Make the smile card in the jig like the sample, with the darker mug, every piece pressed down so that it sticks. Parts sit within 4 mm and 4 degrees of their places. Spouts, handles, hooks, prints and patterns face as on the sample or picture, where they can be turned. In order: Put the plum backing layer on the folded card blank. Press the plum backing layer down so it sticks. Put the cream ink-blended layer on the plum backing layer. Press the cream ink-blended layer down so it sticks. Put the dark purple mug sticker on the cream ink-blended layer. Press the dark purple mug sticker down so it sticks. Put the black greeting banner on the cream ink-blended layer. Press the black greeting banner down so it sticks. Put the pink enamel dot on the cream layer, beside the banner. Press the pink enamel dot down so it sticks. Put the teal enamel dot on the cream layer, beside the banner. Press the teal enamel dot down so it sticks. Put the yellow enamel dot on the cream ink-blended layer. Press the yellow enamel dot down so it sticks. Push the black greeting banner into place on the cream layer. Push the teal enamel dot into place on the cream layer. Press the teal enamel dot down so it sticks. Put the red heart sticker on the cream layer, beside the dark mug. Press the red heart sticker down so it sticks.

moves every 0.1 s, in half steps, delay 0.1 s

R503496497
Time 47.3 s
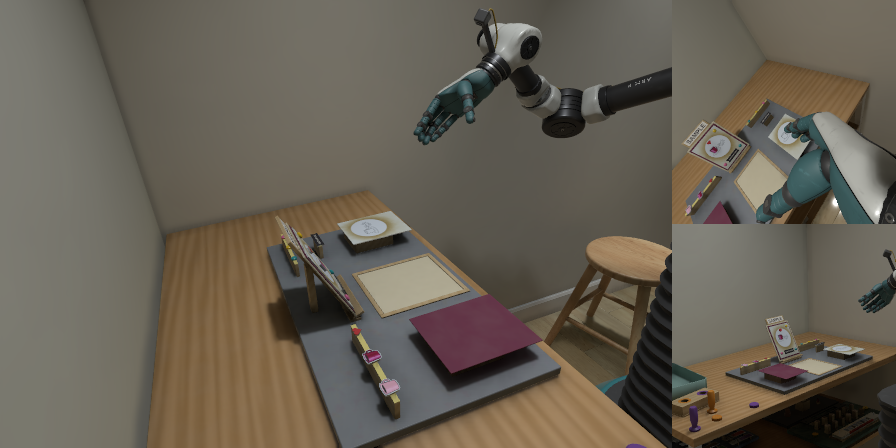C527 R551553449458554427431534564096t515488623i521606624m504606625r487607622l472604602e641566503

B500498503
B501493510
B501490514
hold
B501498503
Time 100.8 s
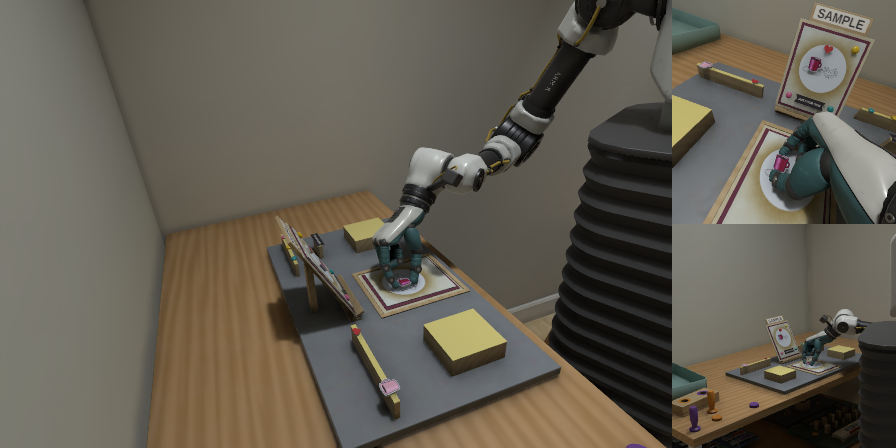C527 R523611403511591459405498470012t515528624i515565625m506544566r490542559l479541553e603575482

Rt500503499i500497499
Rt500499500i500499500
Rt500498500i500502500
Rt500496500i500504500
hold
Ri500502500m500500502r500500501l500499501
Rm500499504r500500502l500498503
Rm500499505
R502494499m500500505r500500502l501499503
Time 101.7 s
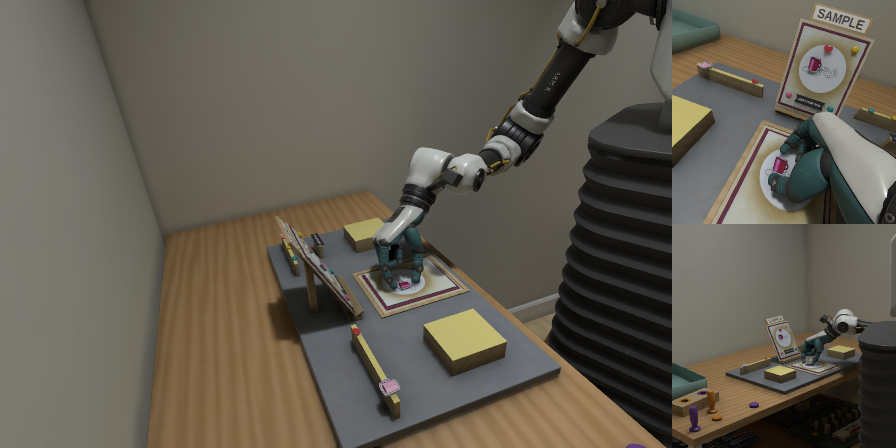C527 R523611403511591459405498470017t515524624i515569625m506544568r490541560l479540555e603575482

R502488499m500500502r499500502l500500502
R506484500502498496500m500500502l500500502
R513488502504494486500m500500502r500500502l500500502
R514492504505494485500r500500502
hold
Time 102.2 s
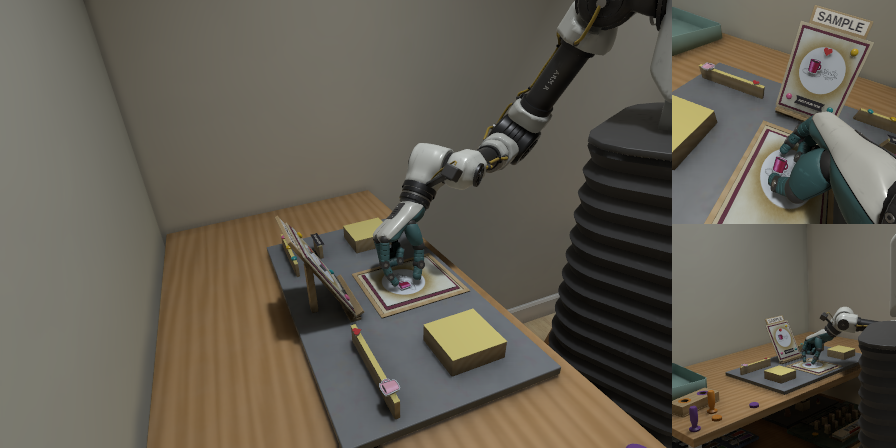C527 R524610403515591460405502468017t515524624i515569625m506543573r490541563l478539558e601573484

Rr500499501
Rr500499501
hold
hold
Rr500500501
hold
R500498497
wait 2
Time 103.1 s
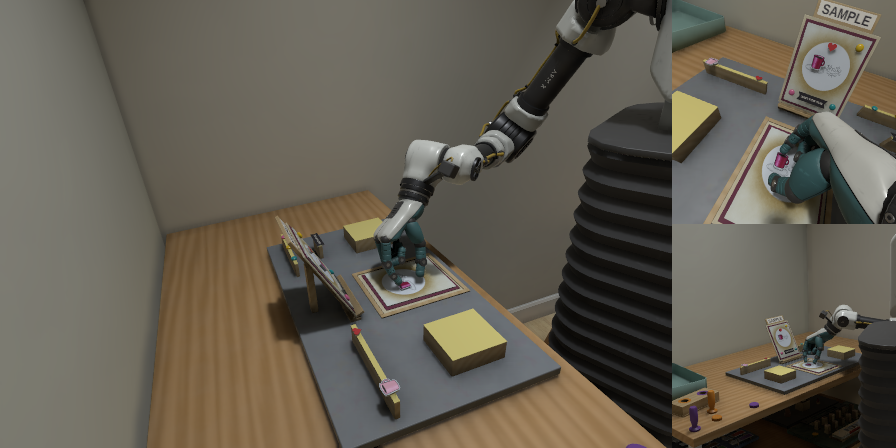C527 R525609404519591462406506467017t515524624i515569625m506543574r490540566l479539559e599572484

hold
R511498504
R519498507
R518504508
R510510502
R503512500
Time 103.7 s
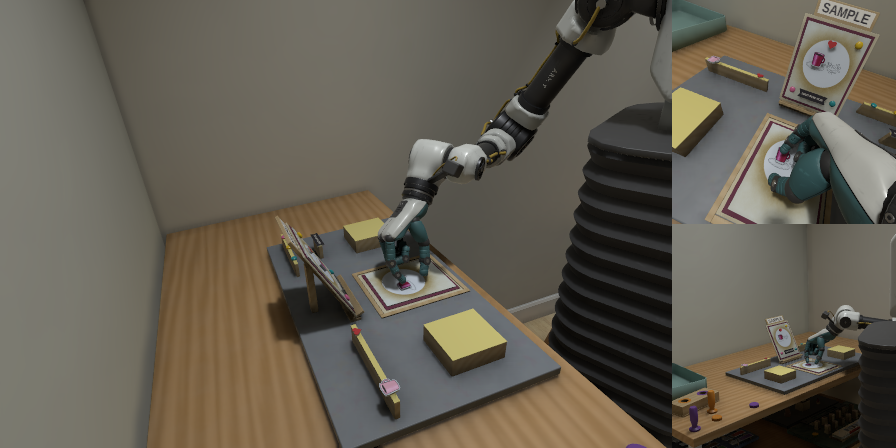C527 R527610405519591462406506467017t515524624i515569625m506543574r490540566l479539559e601572486

R500510497
R502510499
hold
Ri499502501
R504508499502500496500i499503501
hold
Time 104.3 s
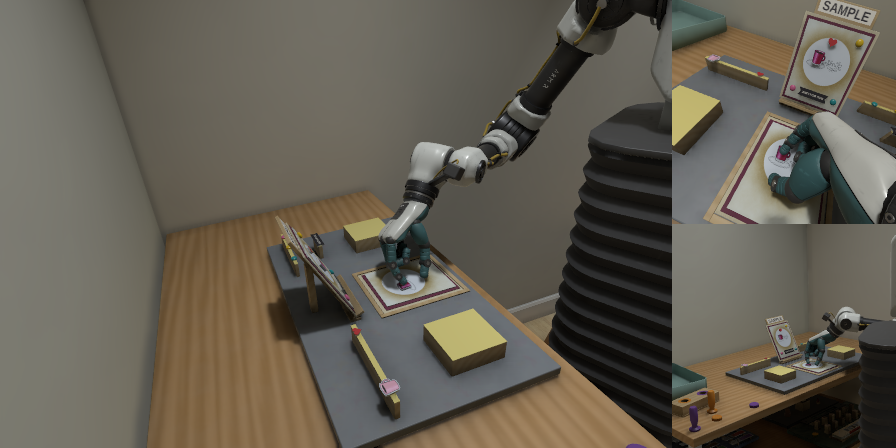C527 R527611405518591461406504467016t515524624i515567625m506543574r490540566l479539559e602572486

hold
R503490500t500503499i500499500
R500470503502500499500t501508499i501494499m500500498r500500498l500501499
R482450516498500501500t501513497i502488497m500500497r500500497l501500497
R462444533500500503500t501513497i502487497m500500497r500500497l501501497
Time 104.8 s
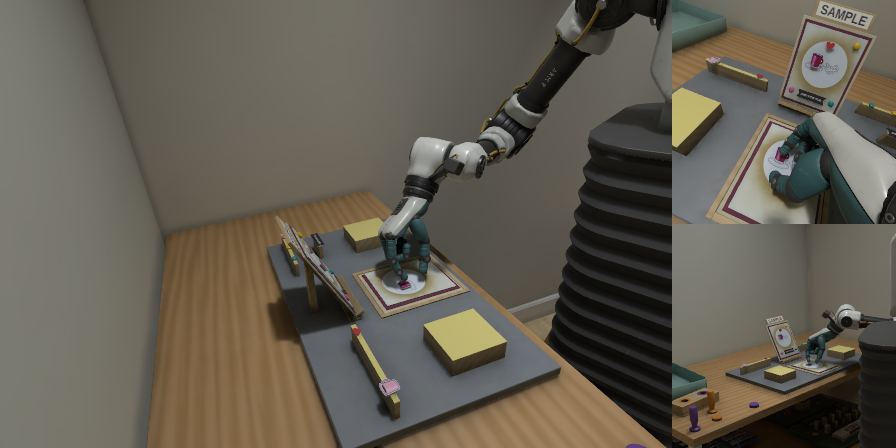C527 R527607405519591462406505467010t516529624i516565625m507543573r490540565l478539559e600571487

R439458552500500503500t499495501i499505501m500500502r500500502l500500501
R424476565498502504500m500500502r500500502l500500502
R416492575m500500502r500500502
R416494575498502504500i499503501m500500501l500500501
R417494572
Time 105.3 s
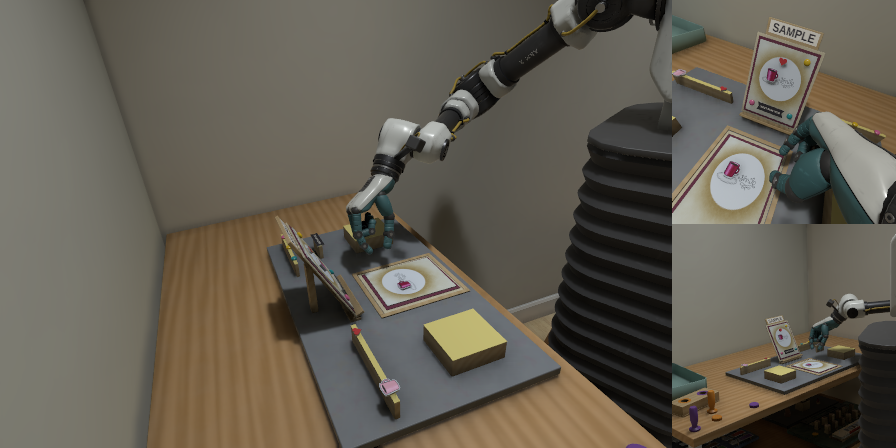C527 R510601420516590461405503468013t515527624i515567625m507543573r490540566l479539559e584549504

R418494570498500504500
R423494567498502504500
R432496562
R442496552500502503500
R451496545
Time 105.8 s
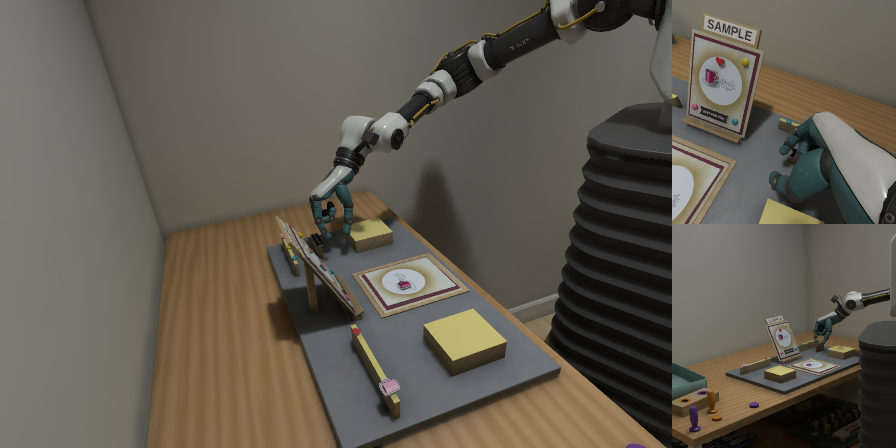C527 R491600437513590459405500469014t515527624i515567626m507543574r490540566l478539559e575536506

R463496534501500504500
R473496526
R485496513
R495496504
hold
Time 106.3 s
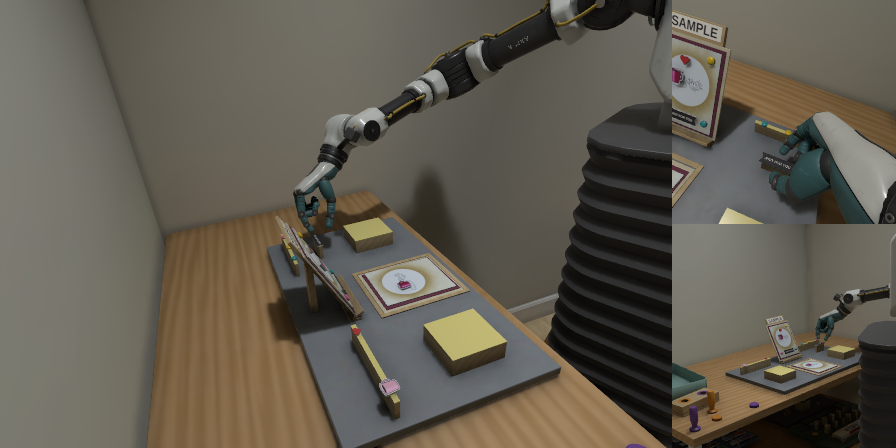C527 R483600444512591459405498468014t515527624i515567626m507543574r490540566l478539559e572537503

hold
hold
hold
R504496499
hold
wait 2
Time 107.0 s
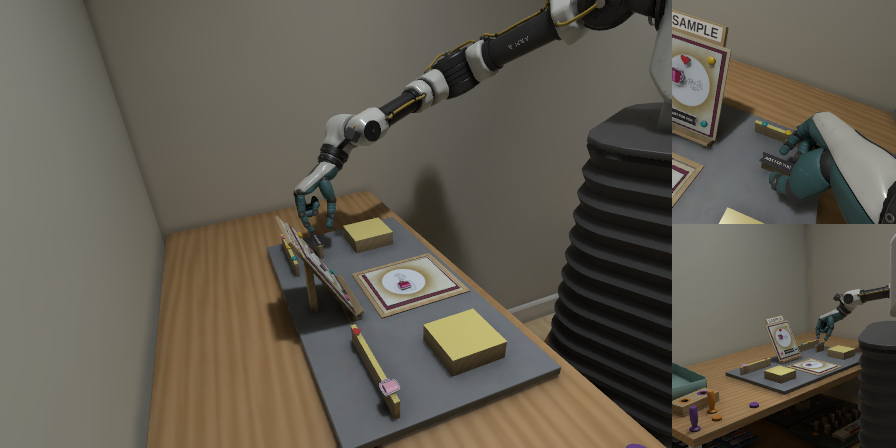C527 R483600444512591459405498468014t515527624i515567626m507543574r490540566l478539559e573536504

R497508497
R492522494
R489530491
R491526489
R496514493
hold
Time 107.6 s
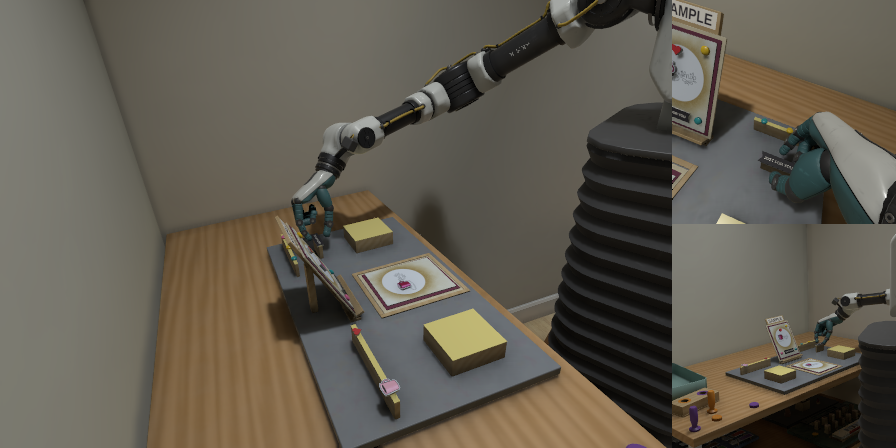C527 R481606442512591459405498468014t515527624i515567626m507543574r490540566l478539559e573545497

R502496499
hold
hold
Rt500510500i500494500
hold
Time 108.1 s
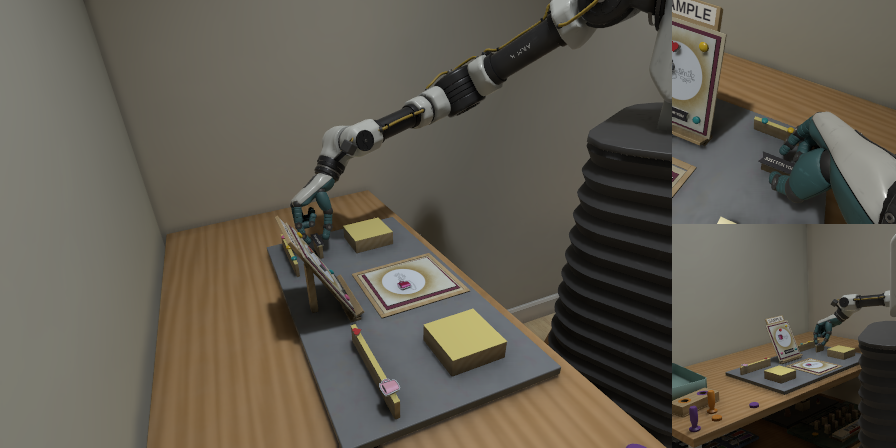C527 R481606442512591459405498468014t515527624i515567626m507543574r490540566l478539559e573546497

Rt500505500i500494500
hold
Rt501504499i501496499m500500499r500500499l501500499
Rm500500497r500500497l501500498
Rt501506499i501495499l501500497
Rm500500497r500500497
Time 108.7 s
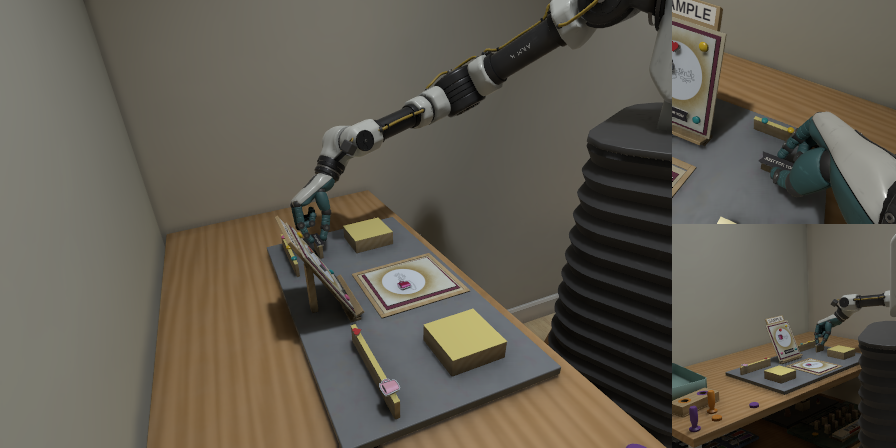C527 R481606442512591459405498468004t515533625i516560626m507543572r490540564l479539558e573546497

Rt500505499m500500497r500501498l500501498
Rr500501498
hold
R503494497
R505480496
R512464492
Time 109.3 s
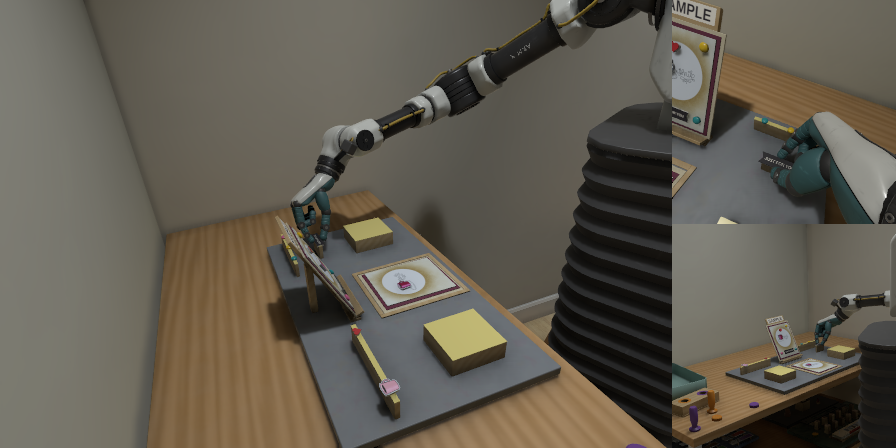C527 R481606442512591459405498469004t515533625i516560626m507543569r490541561l479540555e573545497

R537462481
R566474467
R589488453
R596496446
R601500445
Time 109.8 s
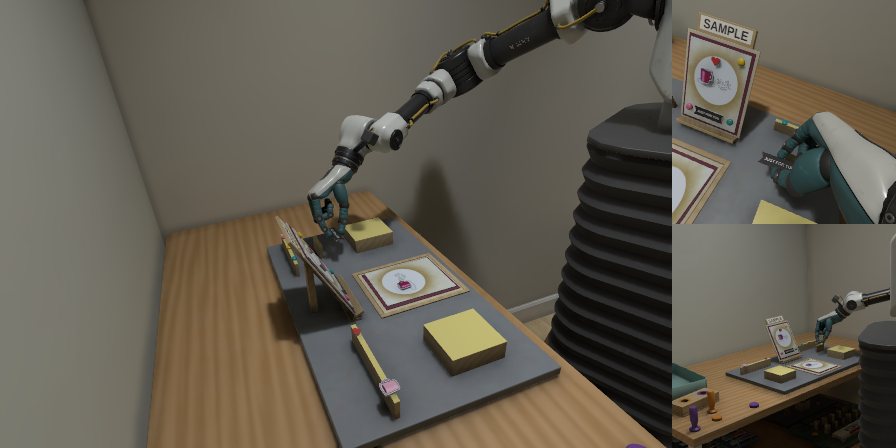C527 R494600435511591460405498468004t515533625i516560626m507543569r490541561l479540555e575536506

R601502445
R599502446
R598502448
R598500448
R595502448
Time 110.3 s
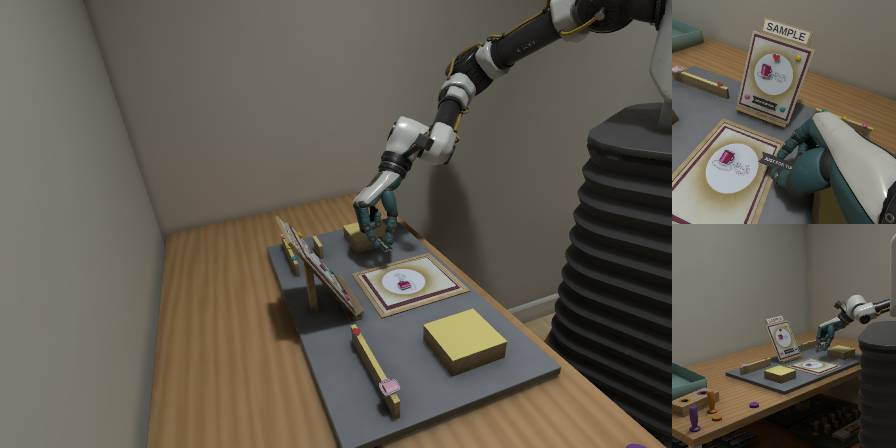C527 R518601423511591460405498469004t515533625i516560626m507543569r490541561l479540555e583537511

R587504451
R576510456
R558522466
R540534476t501506498m500500499
R519538486
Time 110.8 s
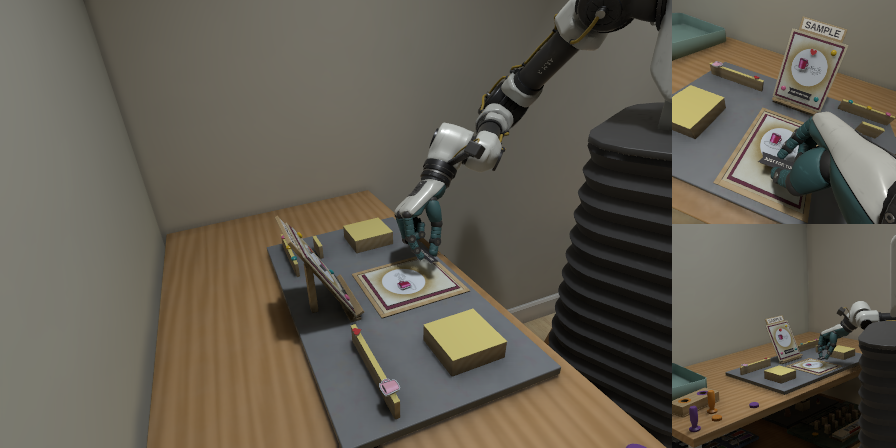C527 R536604413511591459405498469004t515533625i516560626m507543569r490541561l479540555e603559505

R508536493
R500522497
hold
hold
hold
